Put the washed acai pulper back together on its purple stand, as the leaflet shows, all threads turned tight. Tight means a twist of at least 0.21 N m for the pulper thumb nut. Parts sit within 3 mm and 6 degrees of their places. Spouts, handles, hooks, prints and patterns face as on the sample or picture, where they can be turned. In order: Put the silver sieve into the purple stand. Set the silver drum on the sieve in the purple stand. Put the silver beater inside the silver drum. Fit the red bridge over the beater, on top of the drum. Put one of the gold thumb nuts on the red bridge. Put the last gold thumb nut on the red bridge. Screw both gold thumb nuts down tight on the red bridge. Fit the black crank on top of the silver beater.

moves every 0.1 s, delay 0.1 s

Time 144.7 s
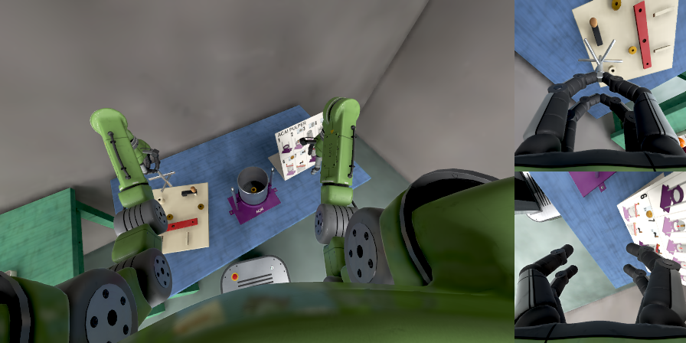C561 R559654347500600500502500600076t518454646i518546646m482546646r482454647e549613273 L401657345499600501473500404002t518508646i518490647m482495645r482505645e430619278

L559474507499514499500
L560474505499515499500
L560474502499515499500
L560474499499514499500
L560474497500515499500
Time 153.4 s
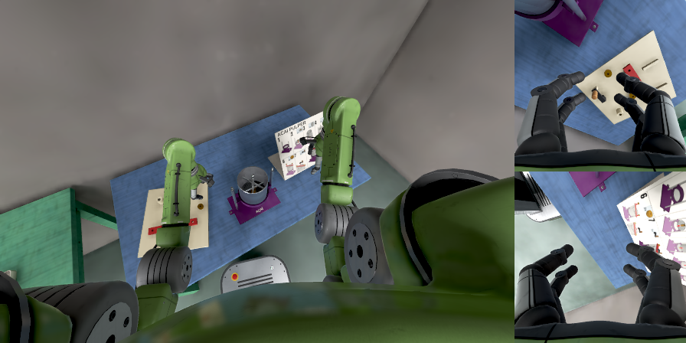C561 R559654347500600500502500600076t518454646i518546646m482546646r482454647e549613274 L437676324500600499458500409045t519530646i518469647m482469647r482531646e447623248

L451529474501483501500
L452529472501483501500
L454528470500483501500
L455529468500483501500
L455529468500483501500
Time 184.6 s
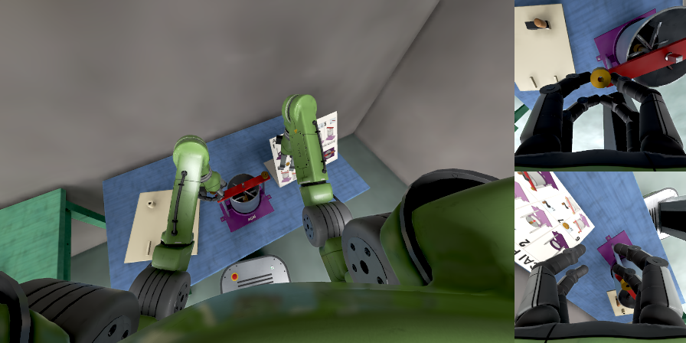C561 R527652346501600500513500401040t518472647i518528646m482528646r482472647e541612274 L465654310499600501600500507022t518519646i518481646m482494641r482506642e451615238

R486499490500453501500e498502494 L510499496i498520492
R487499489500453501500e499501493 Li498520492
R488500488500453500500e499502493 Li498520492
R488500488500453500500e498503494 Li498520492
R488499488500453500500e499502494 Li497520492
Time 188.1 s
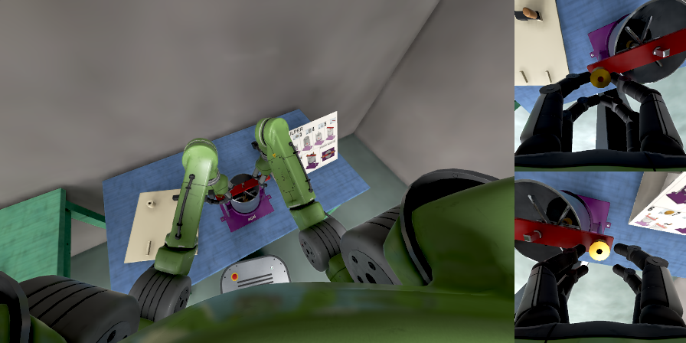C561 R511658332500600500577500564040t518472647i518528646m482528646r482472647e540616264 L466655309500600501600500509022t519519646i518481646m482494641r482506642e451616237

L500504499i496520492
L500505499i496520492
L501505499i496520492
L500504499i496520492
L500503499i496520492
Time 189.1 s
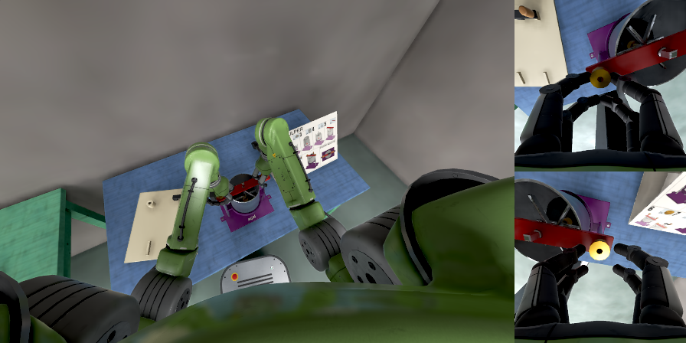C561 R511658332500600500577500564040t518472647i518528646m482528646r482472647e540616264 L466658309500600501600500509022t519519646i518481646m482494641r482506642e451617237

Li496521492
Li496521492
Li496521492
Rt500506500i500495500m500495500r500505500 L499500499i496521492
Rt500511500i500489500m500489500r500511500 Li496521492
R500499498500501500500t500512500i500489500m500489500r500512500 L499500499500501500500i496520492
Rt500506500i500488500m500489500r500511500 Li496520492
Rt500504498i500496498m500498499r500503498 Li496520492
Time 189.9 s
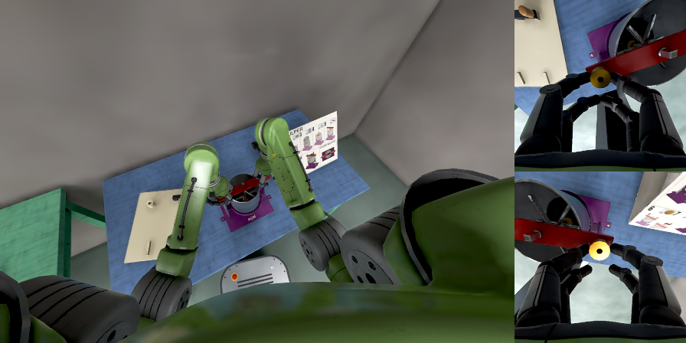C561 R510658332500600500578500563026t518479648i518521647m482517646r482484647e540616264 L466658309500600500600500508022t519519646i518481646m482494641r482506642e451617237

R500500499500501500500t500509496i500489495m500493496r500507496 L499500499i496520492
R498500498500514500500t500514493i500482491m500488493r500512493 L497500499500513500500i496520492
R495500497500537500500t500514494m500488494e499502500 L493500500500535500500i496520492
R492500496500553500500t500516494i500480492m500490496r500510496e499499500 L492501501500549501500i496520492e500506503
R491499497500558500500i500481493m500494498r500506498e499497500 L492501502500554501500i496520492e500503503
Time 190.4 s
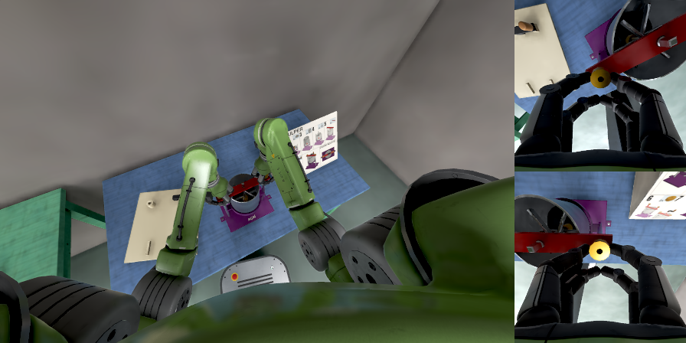C561 R509657331500600500598500521024t518480646i518519646m482506641r482494641e540616264 L464658310500600500594500465022t519519646i518481646m482494641r482506642e450618237

R491500500500559500500m500495499e499497500 L492501504500556500500i496520492e500500504
R492500502501559500500e499497501 L493501505500555500500i496520492e500501506
R492500503501559500500e499497501 L495501506500555501500i496520493e501501507
R493500505500559500500 L497501507500555501500i496520493e501499507
R495500506500558500500e497503506 L499501507500555500500i496520492e501500508
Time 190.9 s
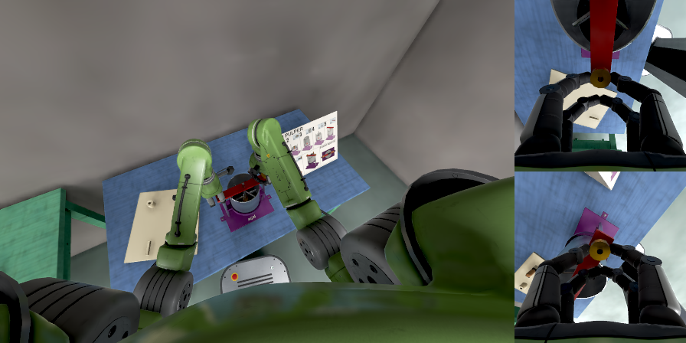C561 R504658332500600500571500429023t518480646i518520646m482506642r482494642e538616266 L461658313500600500528500404022t519519646i518481646m482494641r482506642e451619240

R497500507500558500500e498499503 L500501507500555500500i496521492e501500508
R499500508500559500500e499497503 L502501507500555501500i496521492e501499508
R501500508500559500500e499497504 L504501506500555501500i496521492e502499507
R502500508500559500500 L505501505500555500500i496521492e502499506
R504500507500559500500e498504506 L506501504500555500500i496521492e502499505
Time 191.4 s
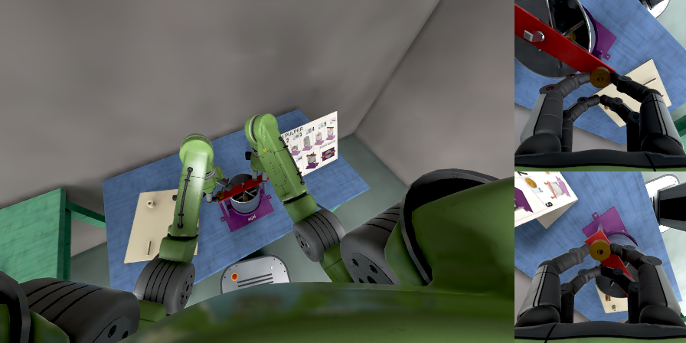C561 R504658337500600500469500405023t518480646i518520646m482506642r482494642e537615270 L462658317500600500432500427022t519519646i518480646m482494641r482506642e451618244

R506500506500558500500e500500503 L507501502500555501500i496521492e502500504
R507500504500559500500e501498502 L508501500500556501500i496521492e502501503
R508500502500559500500e501498501 L508501499500555500500t500486495i496521492e502501501
R509500501500558500500e501498500 L508501497500555500500i496521492e501501499
R509500499501558500500e502499499 L507501495500555500500i496521492e501501498
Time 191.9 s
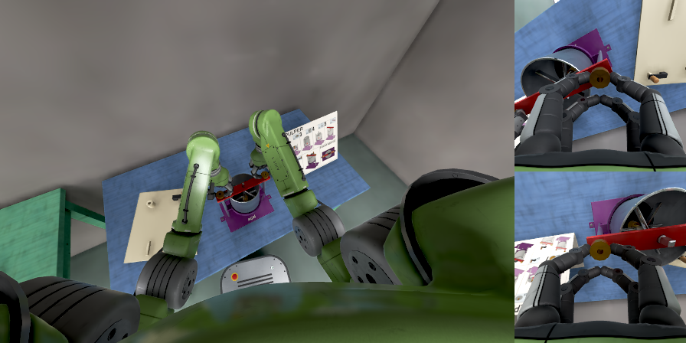C561 R507658339500600499401500485023t518481646i518520646m482506642r482494642e537614271 L466658318500600500402500521022t519518646i518480646m482494641r482506642e452618245

R508500497501559499500 L507501493500555500500i496521492e501502496
R508500495500559499500e501506499 L505501492500556500500i496521492e500502495
R507500493500559500500e501501499 L504501491500556500500i496521492e500501494
R505500492501558500500e502499496 L502501490500555500500i496521492e499501492
R504500491501558500500e502499495 L500501490500555500500i496521492e499502492
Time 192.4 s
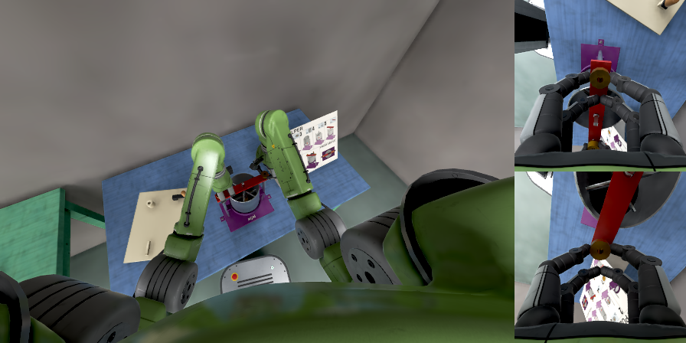C561 R511658337500600500452500588023t518481646i518520646m482506642r482494642e539616268 L470658315500600500478500598022t519519646i518480646m482494641r482506642e452618243

R502500490500558500500e502499496 L498501490500555500500i496521492e498502492
R500500490500559500500e501499497 L497502490500555500500i496521492e498502491
R499500492500546499500e501499496 L495502491500555500500i496521492e498504492
R499500496501523499500 L493501492500555500500i496521492
L494501494500542500500i496521492
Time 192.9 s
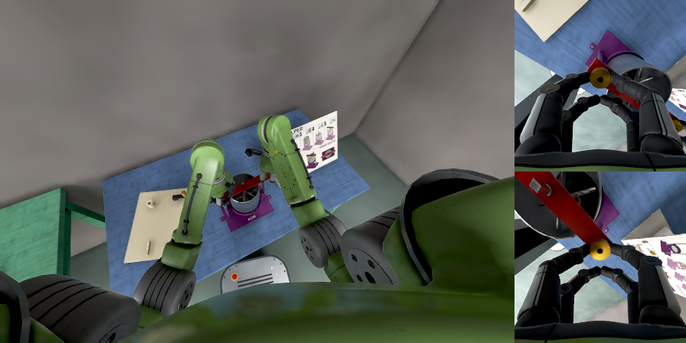C561 R512658334500600500534500594023t519481646i518520646m482506642r482494642e540616265 L469658311500600500572499569022t519519647i518481646m482494641r482506642e451619240

R500500500500500500500 L496501497500521501500i496520492
Li496520492
L499501499i496520492
Li496520492
L500500499500500500500i496520492
Li496520492
L499500500i496520492
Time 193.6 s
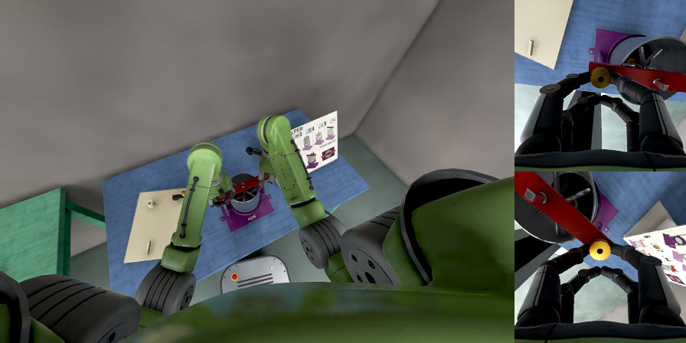C561 R512658334500600500535500594023t519481646i518520646m482506642r482494642e540616265 L468658310500600501584500554022t519519647i518481646m482494641r482506642e451621239

Li496520492
L500499499i496520492
Li496520492
Lt500484494i496520492
Li496520492
R500500499t500510496i500486495m500496498r500504498 L500500499t500489496i497514495m500504499r500497499
Rt500503499i500496499m500499500r500501500 L499501499t500497499i500504499m500501500r500499500
R500500499500501500500t500499500i500501500m500501500r500499500 L499502499t500501500i500499500m500499500r500501500
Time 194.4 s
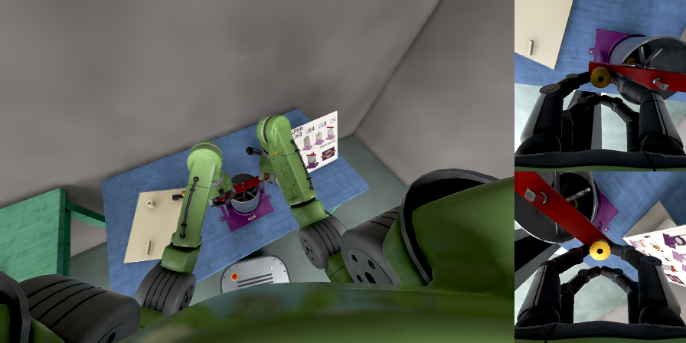C561 R512658334500600500534500594024t519480646i518520646m482507642r482494642e540616265 L468658310500600501584500554023t519520647i518481646m482494642r482507642e451621239

Rt500499500i500501500m500502500r500498500e500504502 Lt500501500i500499500m500498500r500502500
R500500500500494500500t500499500i500502500m500503500r500498500 L500501500499494500500t500502500i500498500
R501500504500472500500t500498500i500502500r500498500 L502501502499472500500t500502500i500498500m500498500r500502500
R501499507500451500500t500494500i500506500m500510502r500490502e498496506 L504500505500451500500t500506500i500494500m500490502r500510502
R499498508500443500500t500495500i500505500m500513503r500486503e497497508 L505499506500443500500t500506500i500495500m500486503r500514503e501493502
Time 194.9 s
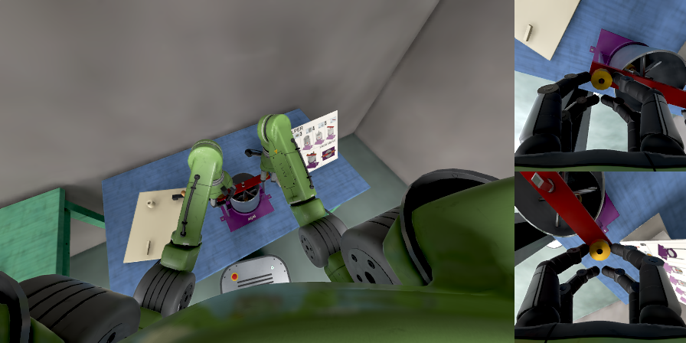C561 R512658335500600500497500600032t519476647i518524646m482511643r482489642e540615266 L469658311500600500557500582031t519524647i518477646m482490642r482511643e452618240

R497498507500442500500t500498500i500503500m500513503r500486503e497496508 L504498507501442500500t500504500m500486503r500513503e501499504
R496499506500441500500m500509502r500490502 L502499508501441500500t499500500m500490503r500509503
R495499505500441500500m500506502r500494502e497499507 L500499508500441499500t500499500m500494502r500506502e501493507
R493499503500441500500e496501506 L496499506500441499500t500499500e500497506
R491499500500441500500e497499503 L493499504500441500500e500500504
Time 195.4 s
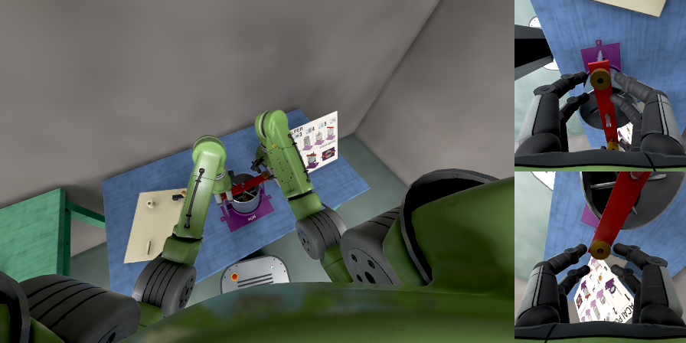C561 R509658339500600500405500532037t519474647i518527646m482526647r482474646e538614270 L469658316500600500442500582037t519527647i518474647m482474646r482526647e452616243

R492499497500441500500m500501500e498499501 L493499502500442500500m500499500e499501502
R493499495500441501500e499501499 L493499500500442500500r500501500e499501500
R495499494500441501500e500500498 L493499498500441500500e499500499
R497499493500441500500e500500497 L494499496500441500500e499500497
R499499493500441500500e501501496 L496500495500441500500e499501496
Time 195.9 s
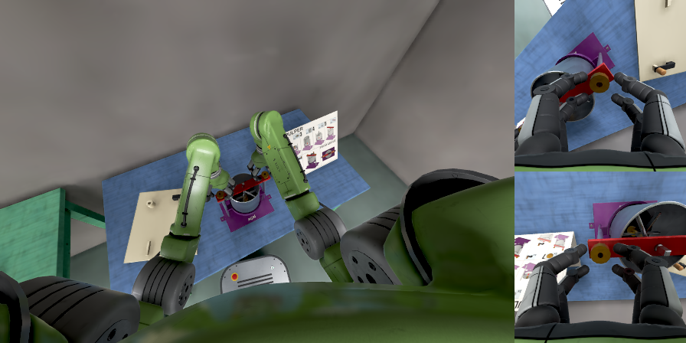C561 R506657336500600500429500429037t519474647i518527646m482526647r482474647e538614269 L465658316500600500401500486037t519527647i518474647m482474646r482527647e452616243

R501500494500442500500t500503500i500497500m500497500r500503500e501501496 L498499495500441500500t500496500i500503500m500503500r500496500e499501496
R503500496500442500500t500509500i500492500m500491500r500509500e501501497 L500499495500441500500t500490500i500509500m500509500r500491500e499500496
R503500496500441500500t500501500i500499500m500498500r500502500e501502498 L501500495500441500500t500497499i500503499m500503499r500497499e500500497
R503500497500441500500t500505499i500493499m500492498r500508498e501502499 L502500496500442500500t500494498i500510498m500510498r500491498e500500498
R503500499500441500500t500503500i500498500m500497500r500503500e501501500 L502500497500442500500t500496500i500503500m500503500r500496500e500500499
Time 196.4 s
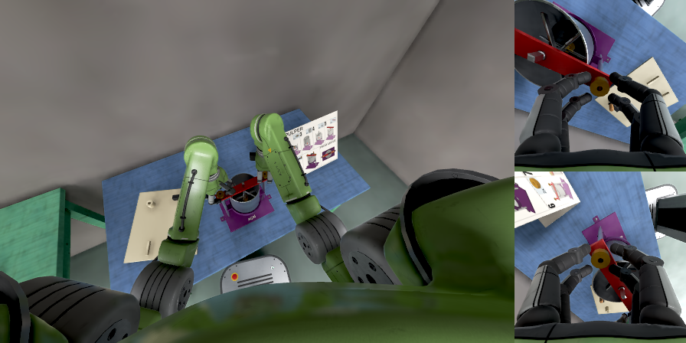C561 R507657335500600500521500402028t519478646i518522646m482521646r482479646e538615267 L465658314500600500458500409024t519520646i518480646m482480646r482520646e451616241

R502499500500441500500t500505500i500496500m500496500r500504500e500500500 L501500498500441500500t500497501i500503501m500503501e500500500
R500499499500441500500i500497501m500498501r500502501e500499500 L500500499500441500500t500501501i500499501m500499501r500501501e500501501
R500500499500441500500t499500500i500499500m500501500r500500501e500500500 L500499499500441500500t500496498i500507498m500507498r500493498e500500501
R500500499500441500500t500504499i500494498m500494498r500507498e500501500 L500499499500441500500t500498500i500502500m500502500r500499500e500500500
R500500499500442500500t500501500i500498500m500499500r500501500e500501500 L501500499500441500500t500496499i500505499m500505499r500495499e500500500
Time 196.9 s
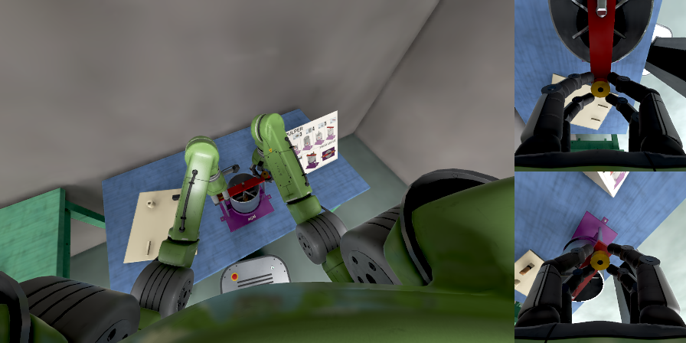C561 R508658335500600500599500486015t518485646i518516645m482515646r482486646e539615267 L465658314500600500571500429013t519515646i518486646m482486646r482514646e451616241

R500500499500442500500t500503499i500495499m500495499r500505498 L501500499501441500500t500493498i500509497m500509497r500491497e500503500
R500500499500441500500t500507498i500490497m500490497r500510497e500500499 L500500499501441500500t500501501i500498501m500498501r500502501
R500500498500446501500t500502501i500499501m500499501r500502501 L500501499500447500500t500500502i500499502m500499502r500501502e500498499
R500499499500467501500t500502502i500499502m500499502r500501502 L500500499500468500500t500498501i500501502m500500502r500499502
R501499499500488500500t500502501i500505502m500499501r500496501 L500499499500488500500t500495500i500498501
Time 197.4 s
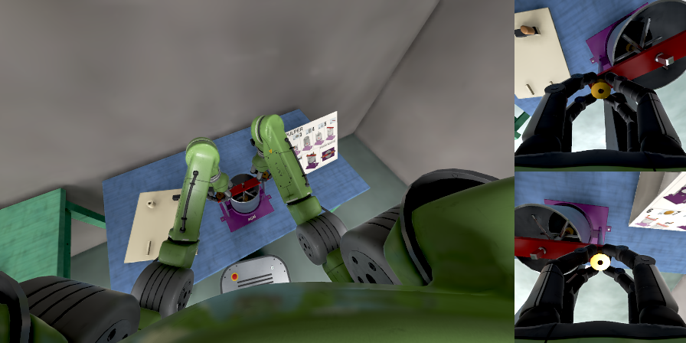C561 R508659335500600500576500564008t518489647i518512646m482512646r482489647e539614267 L466659314500600500600500506007t519512647i518488647m482488647r482512647e451616241

Rt500505500m500496500r500497500 L500500499500498500500t500494500m500505500r500495500
R500501499500507500500t500506500m500495500 L500500499500506500500t499500500m500505500r500494500
R500500499500529500500i500501500 L499500499500528500500t500501500m500505500
R500500499500549500500t500505499m500495500 L499500499500549500500t500496498i500505498m500503498r500495497
R500501500500557500500t500505498i500496499m500496498r500503499 L500500499500557500500t500490497i500511496m500508496r500490495
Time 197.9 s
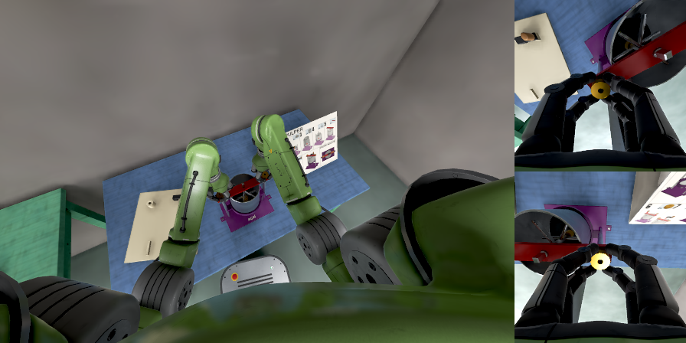C561 R508658335500600500595500531007t519492648i518515647m482509647r482486646e538616267 L466659314500600500595500468007t519510647i518487646m482493647r482508647e451618241

R501501499500559499500t499509496i500490497m500489495r500510497 L500500499500559500500t500487494i500516493m500513493r500485492
R501500499500560499500t499513494i500484494m500484492r500516494e499503501 L500499499500559500500t499488495i500516493m500514493r500484492e500503501
R500500499500560500500t499513494i500486494m500483492r500514494e500500500 L499499499501559500500m500514493e500500500
R500500499501559500500t499513494r500513494e500500500 L499498499501559500500e500498499
R501499499500559500500e500501501 L500498499500559501500
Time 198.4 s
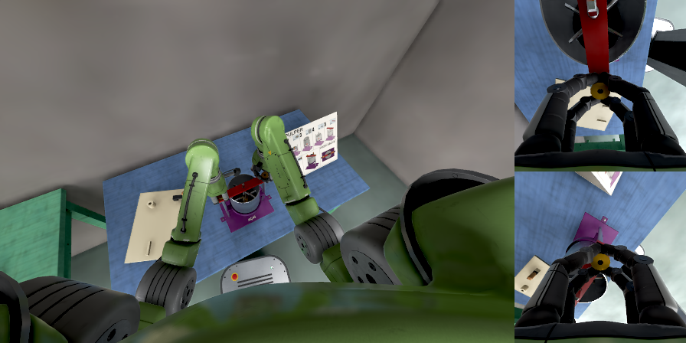C561 R508659335500600500571500429000t519495646i518509645m482506646r482492645e538619268 L466660314500600500514500401000t519505646i518491645m482496645r482505645e451620241

R501499499500559500500e499501502 L500498499500559501500e501501502
R501499499500559499500e500499501 L500498499500559500500e500496500
R501499499500559499500e500499500 L500499499500559500500e500497500
R501499499501559500500e499501501 L500498498500559500500e500499501
R501499499501559500500e499501501 L500498498500559500500e500500501
